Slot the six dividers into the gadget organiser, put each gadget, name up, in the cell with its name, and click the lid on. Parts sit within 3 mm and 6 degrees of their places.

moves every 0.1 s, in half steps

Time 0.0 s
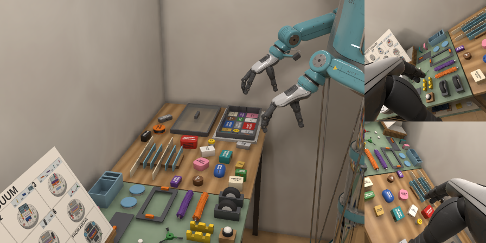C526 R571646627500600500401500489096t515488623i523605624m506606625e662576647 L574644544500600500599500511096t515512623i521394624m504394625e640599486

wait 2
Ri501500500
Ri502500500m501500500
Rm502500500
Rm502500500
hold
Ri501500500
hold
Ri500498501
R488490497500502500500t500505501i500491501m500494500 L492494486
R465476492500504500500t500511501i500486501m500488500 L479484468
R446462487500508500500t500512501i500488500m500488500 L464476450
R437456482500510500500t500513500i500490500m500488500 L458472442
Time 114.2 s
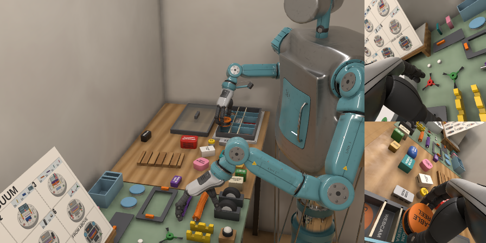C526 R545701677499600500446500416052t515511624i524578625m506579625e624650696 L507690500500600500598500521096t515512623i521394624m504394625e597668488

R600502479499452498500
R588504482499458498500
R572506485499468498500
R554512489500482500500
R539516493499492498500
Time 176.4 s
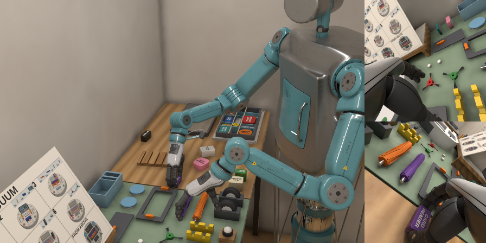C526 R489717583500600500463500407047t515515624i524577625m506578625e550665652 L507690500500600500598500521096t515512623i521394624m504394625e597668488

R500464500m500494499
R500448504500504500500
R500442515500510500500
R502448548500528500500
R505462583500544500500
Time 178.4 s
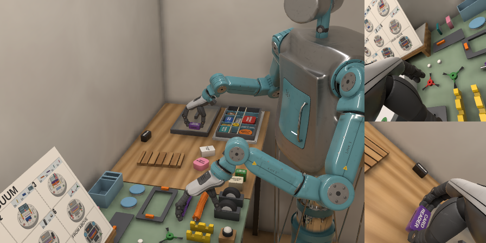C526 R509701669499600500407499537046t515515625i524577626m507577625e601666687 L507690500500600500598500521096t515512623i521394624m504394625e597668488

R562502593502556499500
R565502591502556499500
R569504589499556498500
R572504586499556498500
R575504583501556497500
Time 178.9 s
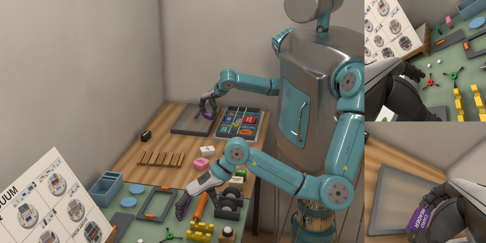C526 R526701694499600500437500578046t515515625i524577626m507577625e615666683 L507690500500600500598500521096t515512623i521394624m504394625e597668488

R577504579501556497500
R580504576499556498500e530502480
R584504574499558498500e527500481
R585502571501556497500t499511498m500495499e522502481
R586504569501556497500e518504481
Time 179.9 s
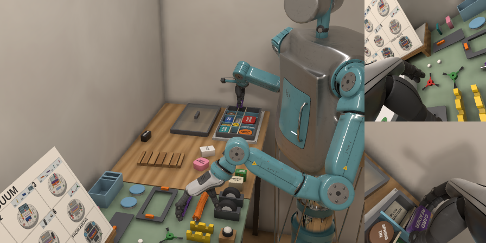C526 R567702730500600500527500596046t514515624i524577626m507577625e626667674 L507690500500600500598500521096t515512623i521394624m504394625e597668488

R517514512
hold
R500500500
hold
R500502500
R498510501503502501500
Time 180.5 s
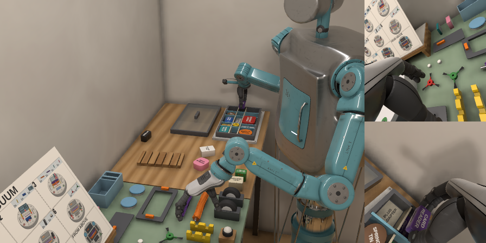C526 R569704732500600500528500596046t515515624i524577626m507577625e627667674 L507690500500600500598500521096t515512623i521394624m504394625e597668488

R498518501504504500500
R498520501
R500518500
R501514502
R500512500
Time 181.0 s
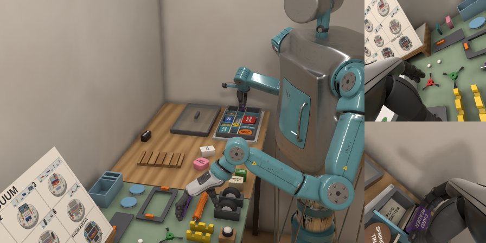C526 R569709732500600502530498595046t515515624i524577626m507577625e626668672 L507690500500600500598500521096t515512623i521394624m504394625e597668488

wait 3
Rt501505500i500497500m500498500
Rt500499500i500499500m500499500
Ri500501500m500501500
Rt500499500i500502500m500502500
Rt500499500i500503500m500503500
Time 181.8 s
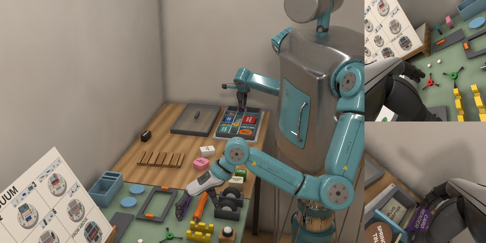C526 R569709732500600502530498596050t515513624i524578626m507578625e626669672 L507690500500600500598500521096t515512623i521394624m504394625e597668488

Rt500498500i500503500m500503500
Rt500492500i500510500m500509500
Rt500488500i500514500m500516500
Rt500489500m499518499
Rm500508500
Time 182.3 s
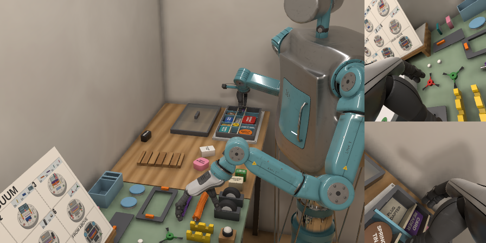C526 R569710732500600502530498596076t515502625i524592626m507594625e626669672 L507690500500600500598500521096t515512623i521394624m504394625e597668488

Rm499500500
Rm500496501
R497488497500498500500m500497500
R489464494500492500500
R473454488500482500500
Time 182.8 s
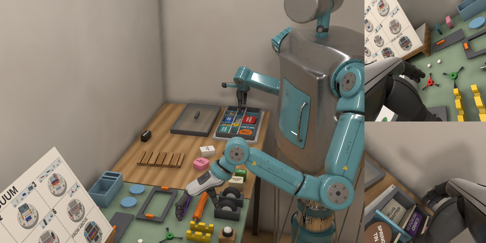C526 R569708732500600502528498596079t515500624i524593626m506594625e626668673 L507690500500600500598500521096t515512623i521394624m504394625e597668488

R453466479500472500500e495490524
R438482471500466500500e493490523
R437492467500462500500
R436496465500462500500
R436500465500462500500
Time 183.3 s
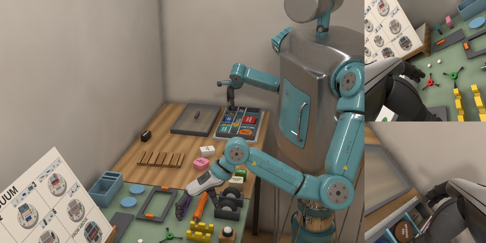C526 R555701725500600502501498600079t515500624i524593626m506593625e624666678 L507690500500600500598500521096t515512623i521394624m504394625e597668488

R436500465498462501500
R437500463498462501500
R440500459500462500500e483494521
R441500457500462500500e482492523
R443500456498462501500
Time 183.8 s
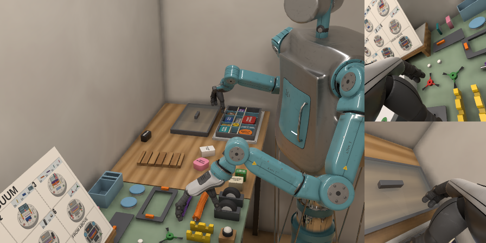C526 R537701714500600502463498593079t515500624i524593626m506593625e619665683 L507690500500600500598500521096t515512623i521394624m504394625e597668488

R444500455498462501500
R445500452498462501500
R448500449498462501500
R453500444500462500500
R455500444500464500500
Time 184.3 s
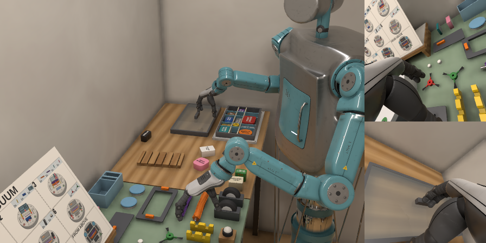C526 R523701701499600502433498574079t515500624i524593626m506593625e612664687 L507690500500600500598500521096t515512623i521394624m504394625e597668488

R458500440498464501500
R459498439498462501500e475490518
R465500437498462501500
R467500436500462500500
R470500434500462500500
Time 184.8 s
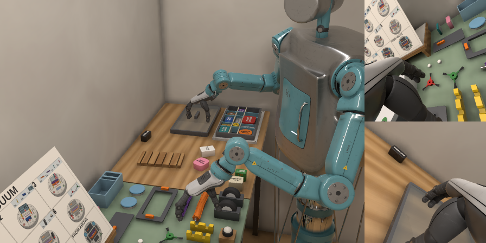C526 R513701684499600501412499548079t515500624i524593626m506593625e605663690 L507690500500600500598500521096t515512623i521394624m504394625e597668488

R476500432498462501500
R479500430498462501500
R483500429498462501500
R488500429500462500500
R489500428499462498500
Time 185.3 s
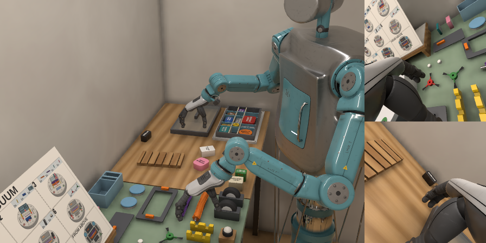C526 R507701666499600501401499515079t515500624i524593626m506593625e598662692 L507690500500600500598500521096t515512623i521394624m504394625e597668488

R493500426499462498500
R496498427498462501500
R500500428498462501500
R503500428499462498500
R507500429499462498500
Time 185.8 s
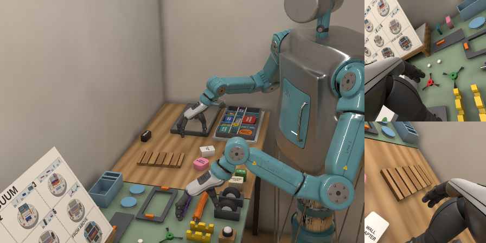C526 R506701648499600500401499483079t515500624i524593626m506593625e590661692 L507690500500600500598500521096t515512623i521394624m504394625e597668488

R509500428500464500500
R511500427498464501500
R514500428497462499500
R514500430499462498500
R516500429500462500500
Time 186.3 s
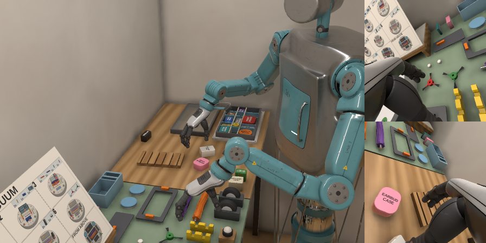C526 R510701627500600500415500448079t515500624i524593626m506593625e582662689 L507690500500600500598500521096t515512623i521394624m504394625e597668488

R517504431500462500500
R517508435499464498500
R514518448499474498500
R509532467498486501500
R506532484
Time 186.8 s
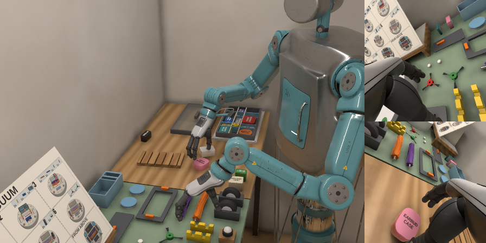C526 R513705613500600501431500427079t515500624i524593626m506593625e577665684 L507690500500600500598500521096t515512623i521394624m504394625e597668488

hold
R499504498
hold
R500500500
R500506500t500505500i500497500m500495500
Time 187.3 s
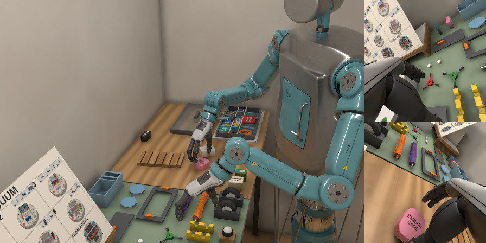C526 R513707612499600500432500427079t515500624i524593626m506593625e577665683 L507690500500600500598500521096t515512623i521394624m504394625e597668488

R500518500
R500528500t500505500i500497500m500495500
R498532501t500505500i500497500m500495500
R498530501i500497500m500495500
R500526500499500498500t500504500i500497500m500495500
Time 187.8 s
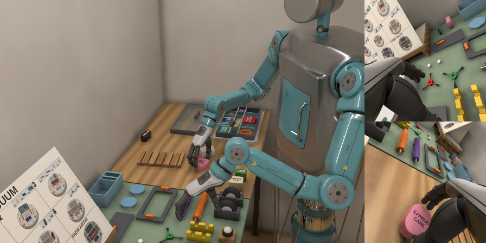C526 R513714612499600500432500427065t515507624i524589626m506585625e579667682 L507690500500600500598500521096t515512623i521394624m504394625e597668488

R500518500t500504500i500497500m500495500
R500508500500500500500t500504500i500496500m500495500
Rt500504500m500495500
Rt500499500i500496500m501500500
Ri500496500m500501500
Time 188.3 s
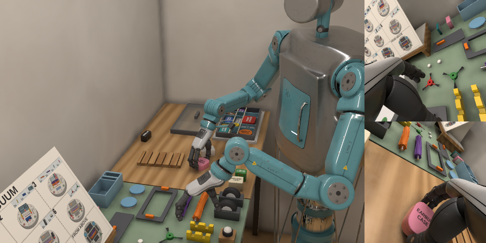C526 R513716612500600500432500427058t515509624i524583626m507581626e579667682 L507690500500600500598500521096t515512623i521394624m504394625e597668488

Ri500496500
Ri500495500
Ri500495500
R500490500t500504500i499499500m500498500
R500474500t501509500i499499499m500496499
R499456503t501513499i499497499m500495499
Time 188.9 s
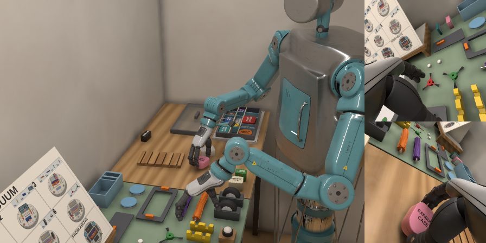C526 R513714612500600500432500427056t515509624i524580626m506581625e579667682 L507690500500600500598500521096t515512623i521394624m504394625e597668488

R500442509500502500500i500495499
R498442534500510500500t500511499i500493499m500494499
R498454569500518500500
R500472597500522500500
R504486610500524500500i499494500
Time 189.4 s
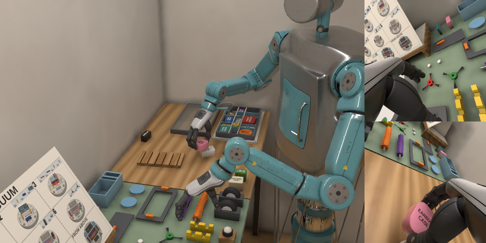C526 R513701628500600500423500437054t515510624i524580625m506580625e581659693 L507690500500600500598500521096t515512623i521394624m504394625e597668488

R505496614502524499500
R510500614502526499500e557446553
R514500612500526500500e564448544
R520500612500526500500e568450535
R528500610502524499500e574458523
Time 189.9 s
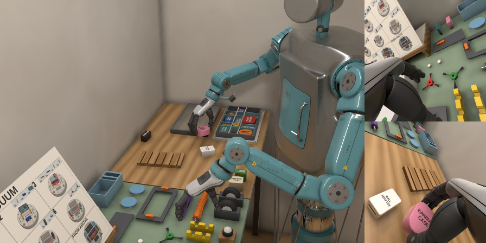C526 R517701658500600499410500457054t515511624i524580625m506580625e597644706 L507690500500600500598500521096t515512623i521394624m504394625e597668488

R534502610502524499500
R540502607502526499500
R548502606502526499500
R555500602502526499500
R560500598502526499500e588504467
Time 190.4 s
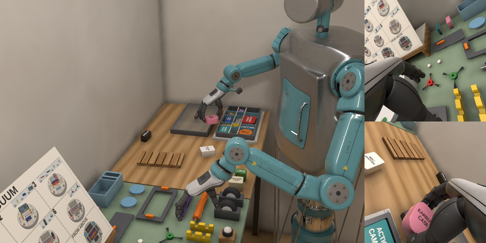C526 R529701686500600500402500478054t515511624i524580625m506580625e619637706 L507690500500600500598500521096t515512623i521394624m504394625e597668488

R566500593502526499500e589530444
R573502588500524500500e585540431
R577502584500524500500e573544423
R582502579502526499500e560538424
R586500573502526499500e551530429
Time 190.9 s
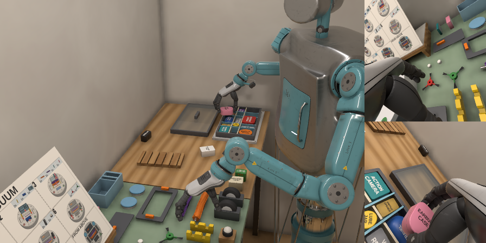C526 R550701708500600500400500501054t515511624i524580625m506580625e640646689 L507690500500600500598500521096t515512623i521394624m504394625e597668488

R590500569502524499500e545518436
R595500565499524498500e538514439
R595502560499526498500e533510446
R589502552500524500500e529500458
R576502542502520499500
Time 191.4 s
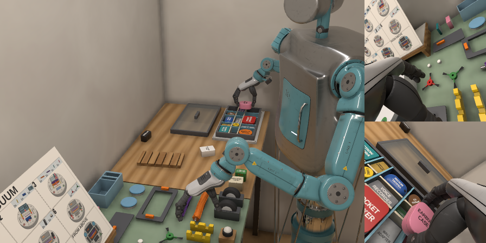C526 R574701724499600500403500523054t515511624i524580625m506580625e650649674 L507690500500600500598500521096t515512623i521394624m504394625e597668488

R560506535502514499500
R544516524
R527516516
R512508508
hold
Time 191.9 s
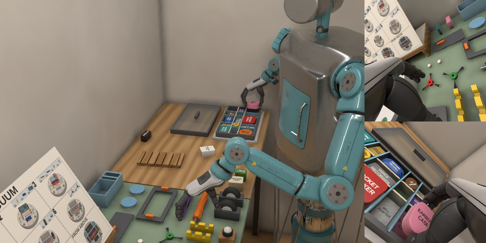C526 R582704728500600500404500527054t515511624i524580625m506580625e652648671 L507690500500600500598500521096t515512623i521394624m504394625e597668488

hold
R499506498505500498500
R498510496512498497500
R498512495514498498500
R496512495514498498500
